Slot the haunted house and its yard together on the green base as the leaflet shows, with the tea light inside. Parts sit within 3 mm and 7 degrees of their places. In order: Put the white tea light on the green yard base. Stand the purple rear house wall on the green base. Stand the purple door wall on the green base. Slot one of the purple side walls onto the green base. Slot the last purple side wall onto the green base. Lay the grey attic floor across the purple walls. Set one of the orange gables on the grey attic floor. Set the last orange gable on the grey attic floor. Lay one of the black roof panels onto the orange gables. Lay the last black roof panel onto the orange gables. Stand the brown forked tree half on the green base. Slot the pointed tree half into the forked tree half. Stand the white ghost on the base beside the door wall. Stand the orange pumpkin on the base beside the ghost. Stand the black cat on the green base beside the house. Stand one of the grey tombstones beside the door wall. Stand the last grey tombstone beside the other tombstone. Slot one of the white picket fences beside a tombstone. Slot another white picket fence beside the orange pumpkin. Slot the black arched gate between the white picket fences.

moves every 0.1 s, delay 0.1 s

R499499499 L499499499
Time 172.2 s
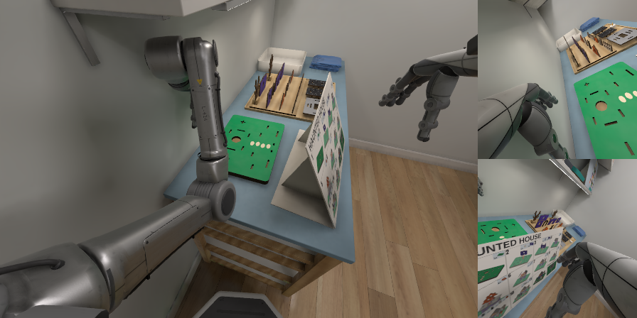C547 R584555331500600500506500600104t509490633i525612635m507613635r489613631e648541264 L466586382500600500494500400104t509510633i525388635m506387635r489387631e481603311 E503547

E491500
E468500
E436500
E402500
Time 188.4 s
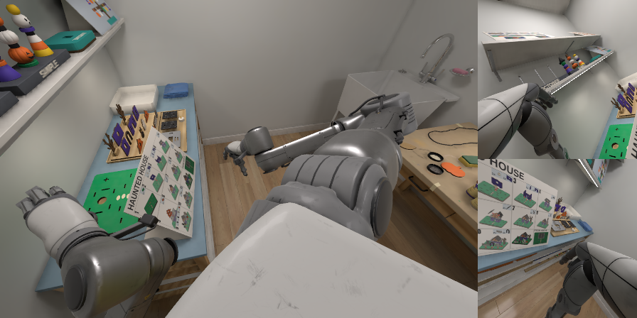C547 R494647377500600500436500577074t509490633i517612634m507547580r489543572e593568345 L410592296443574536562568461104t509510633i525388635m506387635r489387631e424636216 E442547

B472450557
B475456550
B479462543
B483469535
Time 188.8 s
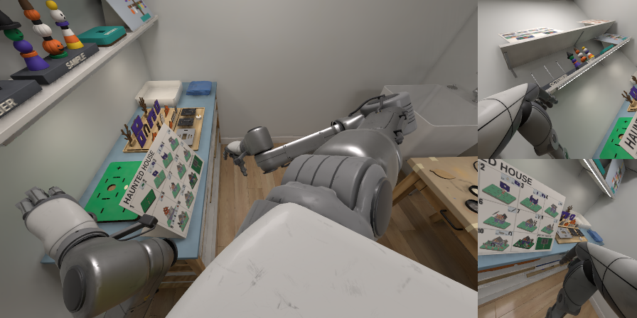C547 R494647377500600500436500577074t509490633i517612634m507547580r489543572e593568346 L410592296443574536562568461104t509510633i525388635m506387635r489387631e424636215 E442547

B487477526
B491485518
B495493509
B499497503
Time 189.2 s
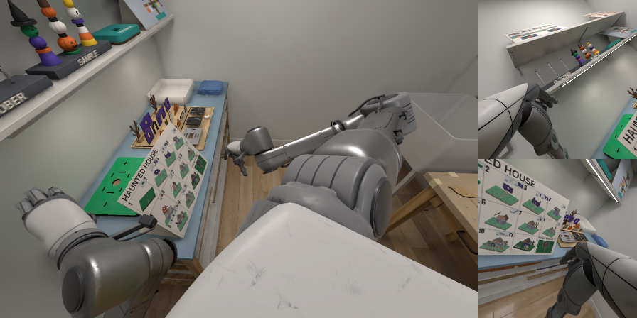C547 R493647376500600500436500577074t509490633i517612634m507547580r489543572e593568348 L409592295443574536562568461104t509510633i525388635m506387635r489387631e426636214 E442547

B500496502
B499492504
B498487506
B498483509
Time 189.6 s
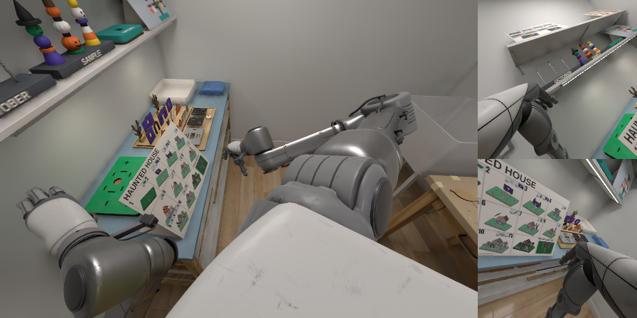C547 R495647377500600500436500577074t509490633i517612634m507547580r489543572e595568349 L410592296443574536563567461104t509510633i525388635m506387635r489387631e428636216 E442547

B498479511
B497475513
B497471516
B497467518
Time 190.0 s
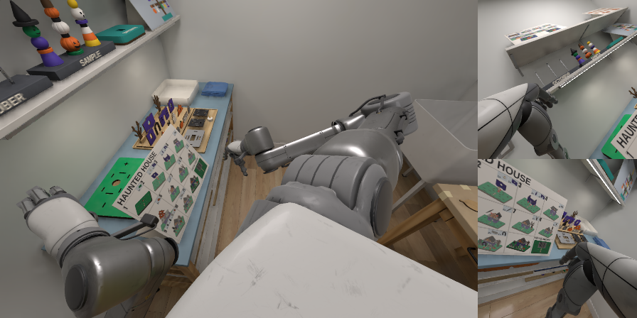C547 R494647377500600500436500577074t509490633i517612634m507547580r489543572e594568347 L410592296443574536562568461104t509510633i525388635m506387635r489387631e427636215 E442547

B497464519
B496460521
B495457523
B495454525
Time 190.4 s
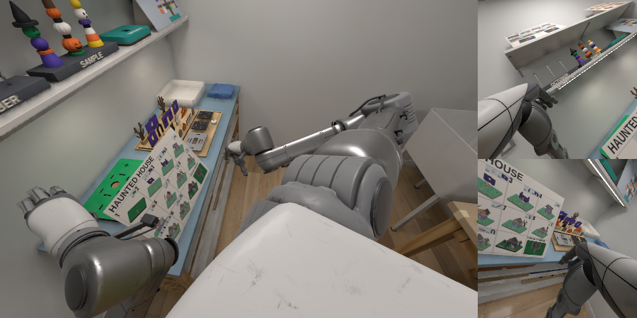C547 R494647377500600500436500577074t509490633i517612634m507547580r489543572e594568346 L410592296443574536562568461104t509510633i525388635m506387635r489387631e426636215 E442547

B495451526
B495448527
B495446529
B495444530
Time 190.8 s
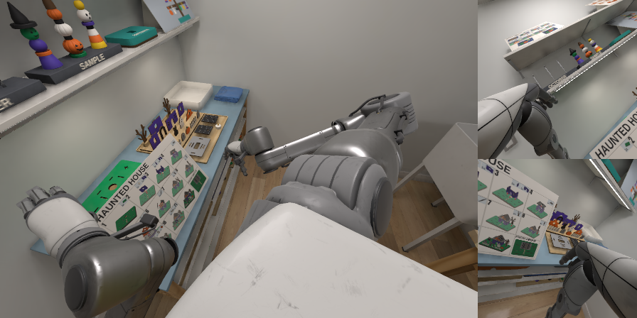C547 R494647377500600500436500577074t509490633i517612634m507547580r489543572e594568346 L410592296443574536562568461104t509510633i525388635m506387635r489387631e426636214 E442547

B495441531
B495439532
B494439533
B494438533
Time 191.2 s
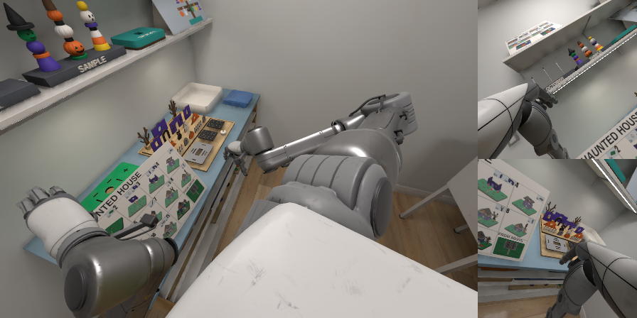C547 R494647377500600500436500577074t509490633i517612634m507547580r489543572e593568345 L410592296443574536562568461104t509510633i525388635m506387635r489387631e425636214 E442547

B494436534
B494435534
B494434535
B495435535
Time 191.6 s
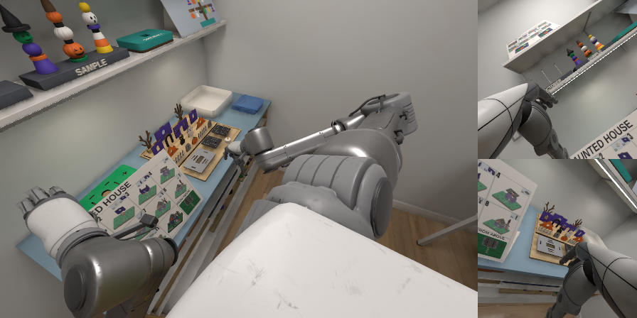C547 R494647377500600500436500577074t509490633i517612634m507547580r489543572e594568345 L410592296443574536562568461104t509510633i525388635m506387635r489387631e425636214 E442547

B495435535
B494435534
B494435534
B494436534
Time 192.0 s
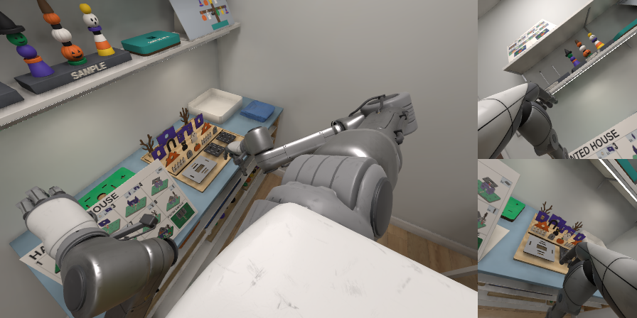C547 R494647377500600500436500577074t509490633i517612634m507547580r489543572e593568345 L410592296443574536562567461104t509510633i525388635m506387635r489387631e425636213 E442547

B494437534
B494439532
B495441531
B495443531
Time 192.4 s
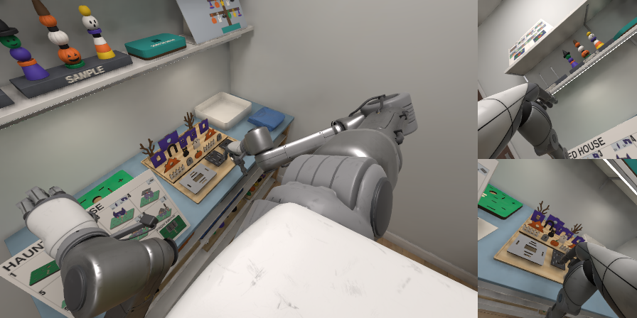C547 R494647377500600500436500577074t509490633i517612634m507547580r489543572e593568345 L410592296443574536562568461104t509510633i525388635m506387635r489387631e425636213 E442547

B495444530
B495447528
B495450527
B495452526
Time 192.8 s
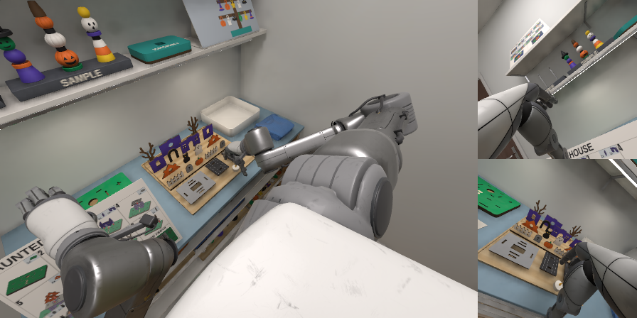C547 R494647377500600500436500577074t509490633i517612634m507547580r489543572e593568345 L410592296443574536562568461104t509510633i525388635m506387635r489387631e425636214 E442547

B496454524
B496458522
B496462520
B496465518
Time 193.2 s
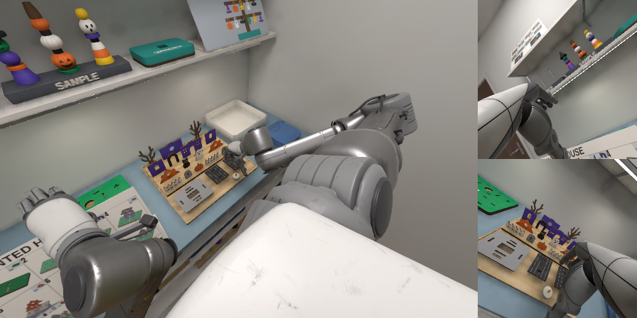C547 R494647377500600500436500577074t509490633i517612634m507547580r489543572e593568346 L410592296443574536562568461104t509510633i525388635m506387635r489387631e426636214 E442547

B497468517
B497472515
B497476513
B498480511
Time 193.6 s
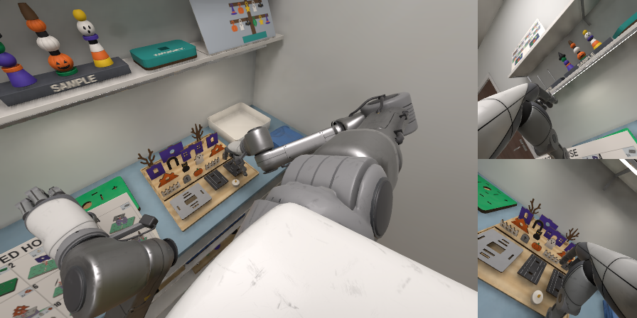C547 R494647377500600500436500577074t509490633i517612634m507547580r489543572e594568347 L410592296443574536562568461104t509510633i525388635m506387635r489387631e426636214 E442547

B499485509
B499489506
B499492504
hold
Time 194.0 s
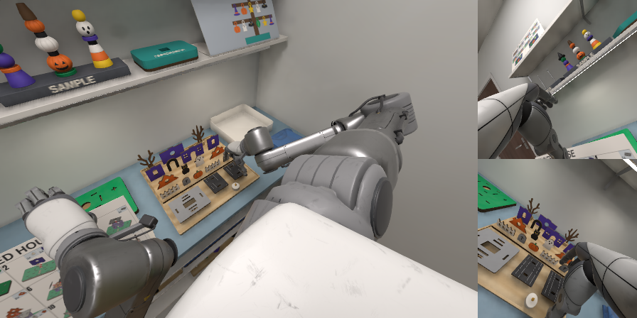C547 R494647377500600500436500577074t509490633i517612634m507547580r489543572e594568348 L410592295443574536562568461104t509510633i525388635m506387635r489387631e427636214 E442547

hold
hold
hold
hold
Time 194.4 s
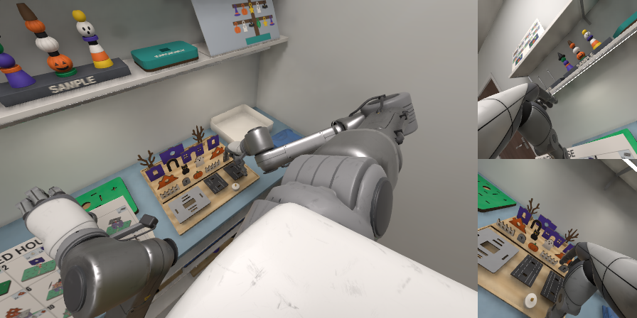C547 R494647377500600500436500577074t509490633i517612634m507547580r489543572e594568349 L410592296443574536562568461104t509510633i525388635m506387635r489387631e428636215 E442547

hold
hold
hold
hold
hold
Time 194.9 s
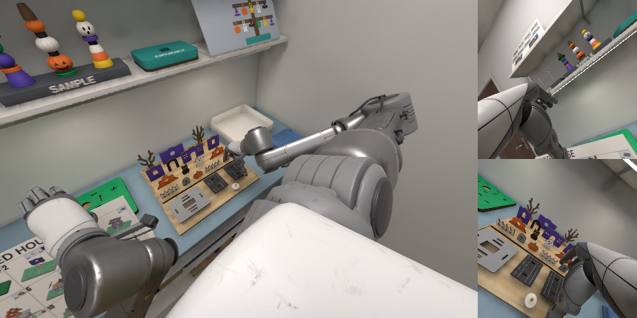C547 R494647377500600500436500577074t509490633i517612634m507547580r489543572e594568349 L410592296443574536562568461104t509510633i525388635m506387635r489387631e428636215 E442547

hold
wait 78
R501513498t501504501i500493502
R502528498t501507501i500489502
R502540499t502510500i500487501
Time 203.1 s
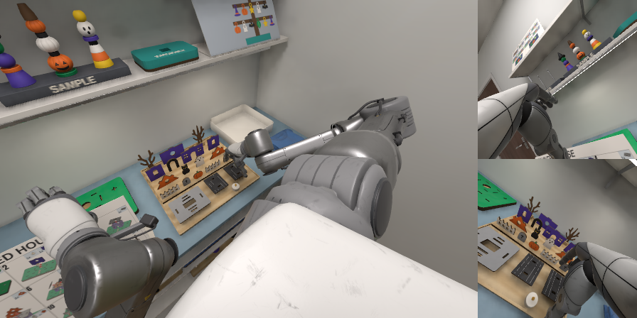C547 R494651377500600500436500577069t509492634i517608635m507547580r489543572e594570348 L410592296443574536562568461104t509510633i525388635m506387635r489387631e428636215 E442547

R502545499t502510500i500489500
R502541498500499501500t502510500i500490500
R501532498t502510500i500490500e496526490
R500519498t502510500i500496500
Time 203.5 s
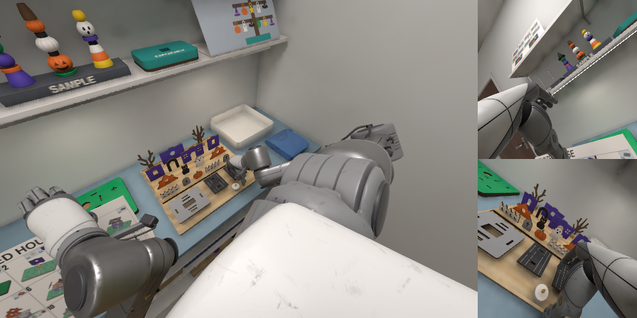C547 R495669377500600499435500576049t511505634i517593636m507547580r489543572e593586342 L410592296443574536562567461104t509510633i525388635m506387635r489387631e428636215 E442547

R500508498t501509500i499496500
R501503499t501504500i500496500
Rt501503500i500496500
Rt500506499i501493499m500500499r500500499
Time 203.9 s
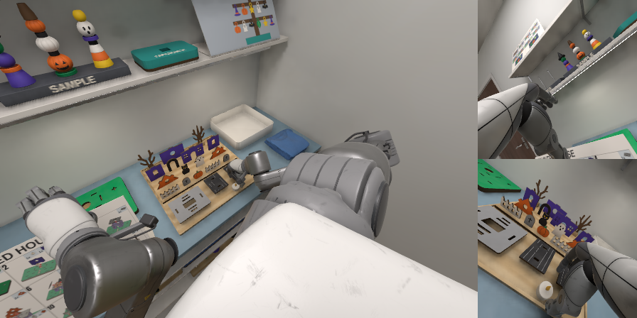C547 R495673377500600500435500576036t513514634i516587636m507547580r489543572e593590341 L410592296443574536562568461104t509510633i525388635m506387635r489387631e428636215 E442547

Rt500498500i500499500m499500500
Rt500500501i500501500
Rm500500501
R500501499t500501500r500500501
R501511499
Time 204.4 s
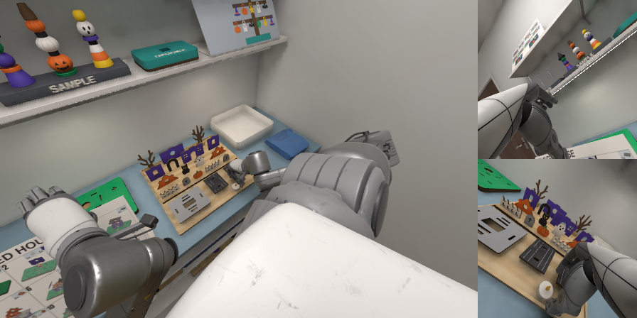C547 R495673377500600500435500576034t513515634i517585635m506547580r489543571e592591341 L410592296443574536562568461104t509510633i525388635m506387635r489387631e428636215 E442547

R501521499
R500524498
R500520499
R501511499
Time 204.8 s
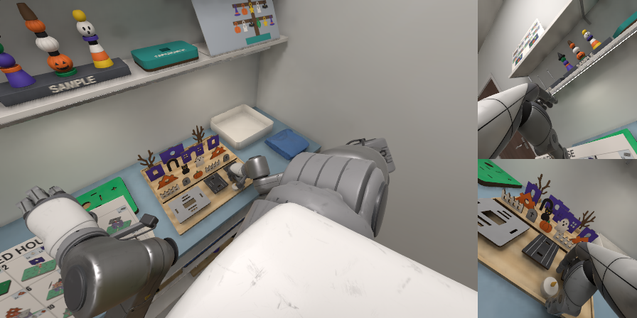C547 R495681377500600499435500576034t513516634i517585635m507547581r489543572e591597338 L410592296443574536562568461104t509510633i525388635m506387635r489387631e428636215 E442547

hold
R500499498
R500499498
Rt500501500i500498500
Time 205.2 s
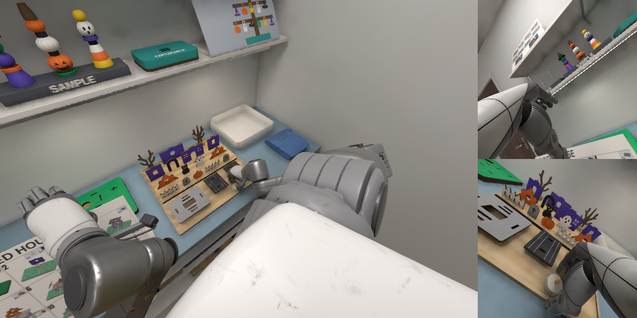C547 R495684377500600500435500576034t513516634i517585635m507547581r489543572e590599337 L410592296443574536562568461104t509510633i525388635m506387635r489387631e428636215 E442547

Rt501504500i500495500
R500500499
Rt501504500i500495500
Rt501503500i500495500
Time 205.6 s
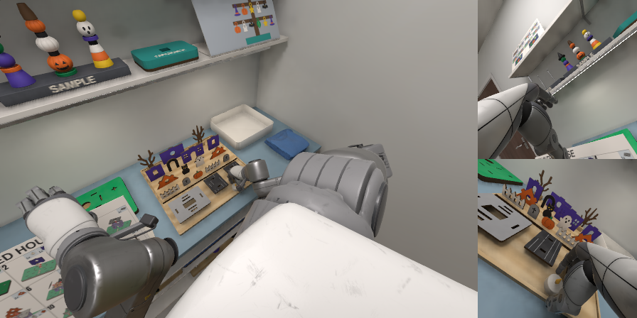C547 R495684377500600500435500576029t513519634i517581635m507547581r489543572e590599337 L410592296443574536562568461104t509510633i525388635m506387635r489387631e428636215 E442547

Rt501503500i500495500
Rt501503500i500495500
Rt501504500i500495500
Rt501504500i500495500
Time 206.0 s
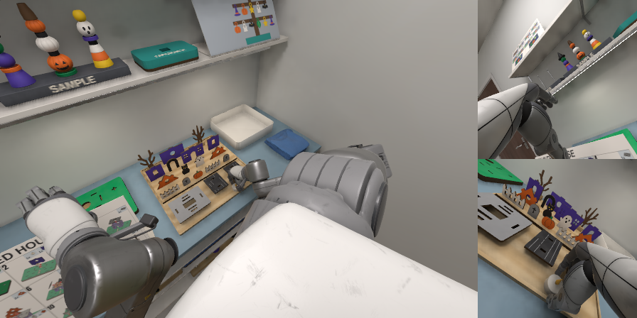C547 R495685377500600500435500576023t514522634i517576636m507547581r489543572e590599337 L410592296443574536562568461104t509510633i525388635m506387635r489387631e428636215 E442547

R501499499t500501500i499498500
Rt500504499i500495498m500500499r500500499
Rt500510498i501490497m500500496r500500497
R500499499t501515497i502486496
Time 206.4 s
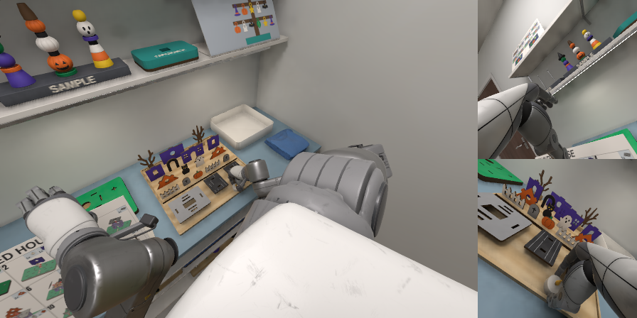C547 R495684377500600500435500576020t514524634i516573636m507547580r489543572e590599337 L410592296443574536562568461104t509510633i525388635m506387635r489387631e428636215 E442547

Rt501514497m500500496r500500497
R500497499t501514497m500500497r500500497
R500488499t501514497m500500497r500500497
R498478498t501514497m500500497r500500497e502483511
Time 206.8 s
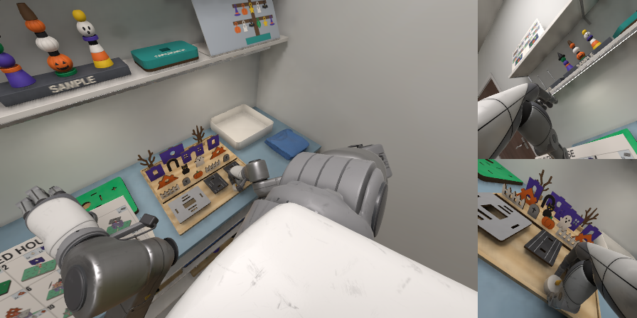C547 R495684377500600500435500576019t514525634i517572635m507547575r489543568e590599337 L410592296443574536562568461104t509510633i525388635m506387635r489387631e428636215 E442547

R489469498501497499500t501514497m500500497r500500497
R477464498500494499500t501514497m500500497r500501497
R463468497500491500500t501514497m500500497r500501497
R454476497500489500500t500514497m500500497
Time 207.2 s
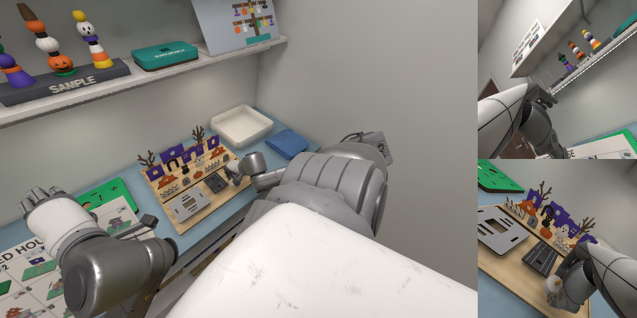C547 R490673377500600500432500573019t514525634i517572635m507547572r489544564e589591344 L410592296443574536562568461104t509510633i525388635m506387635r489387631e427636215 E442547

R448483497500487500500t500514497m500501497r500501498
R446488496500486500500t500514497
R445490496500486500500t500514497r500502499
R445491496500487501500t500514497
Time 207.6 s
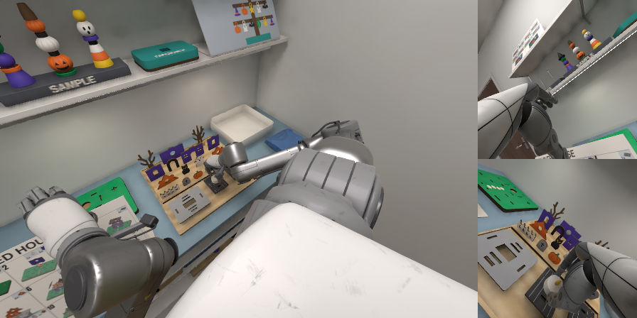C547 R469665375501600501420500560019t514525634i517572635m507548568r489545561e575592355 L410592296443574536562568461104t509510633i525388635m506387635r489387631e428636215 E442547

R445491496500487501500t500514497
R445492496500486501500t500514497
R445492496499486500500t500514497
R447491497500487500500t500514497e451499515
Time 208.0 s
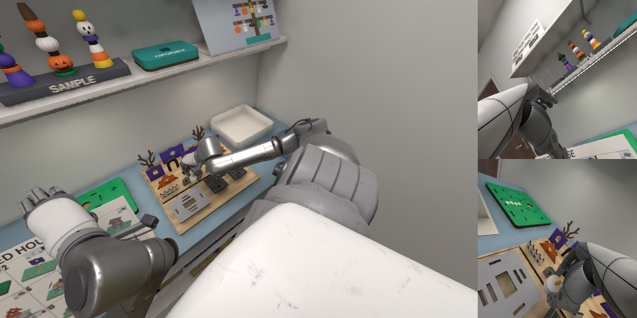C547 R445663374500600501410500543019t514525634i517572635m507548568r489547560e555595363 L410592296443574536562568461104t509510633i525388635m506387635r489387631e428636215 E442547

R454492497500489501500t500514497e457498511
R464493497500491501500t500514497
R480495497500495501500t500514497
Rt500514497
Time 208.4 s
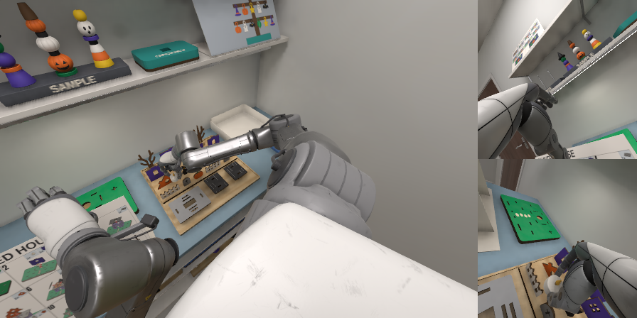C547 R426660374501600500404501527019t514525634i517572635m507548568r489547560e537595368 L411592296443574536562568461104t509510633i525388635m506387635r489387631e429636215 E442547

Rt500514497
Rt500514497
Rt500514497 B500499501
Rt500514497 B502496509
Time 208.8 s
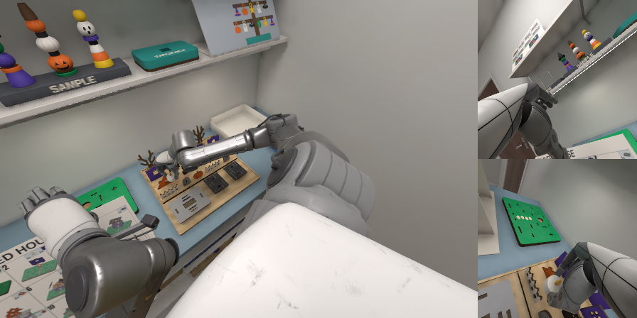C547 R424660373500600500403500525019t514525634i517572635m507548568r489547560e536595368 L411592296443574536562568461104t509510633i525388635m506387635r489387631e428636215 E442547

Rt500514497 B506490524
Rt500514497 B511484541
Rt500514497 B514479554
Rt500514497 B516475563
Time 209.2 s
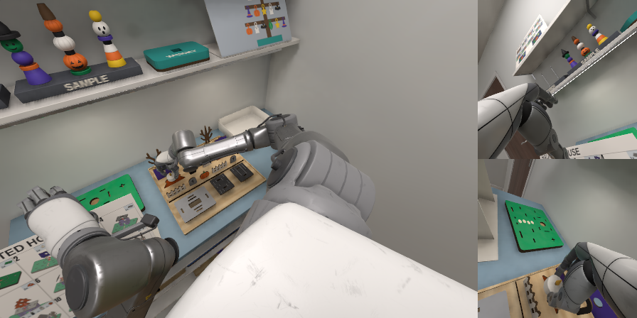C547 R423660374500600500403500525019t514525634i517572635m507548568r489547560e535595370 L410592296443574536562568461104t509510633i525388635m506387635r489387631e428636217 E442547

Rt499514497 B518473567
Rt499514497 B518474566
Rt499514497 B515477559
Rt499514497 B512482547
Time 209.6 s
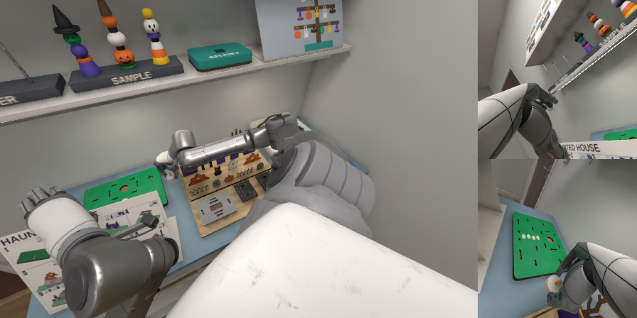C547 R424660373500600500403500525019t514525634i517572635m507548568r489547560e535595368 L410592296443574536562568461104t509510633i525388635m506387635r489387631e428636215 E442547

Rt499514497 B508487532
Rt499514497 B504494515
Rt499514497
Rt499514497
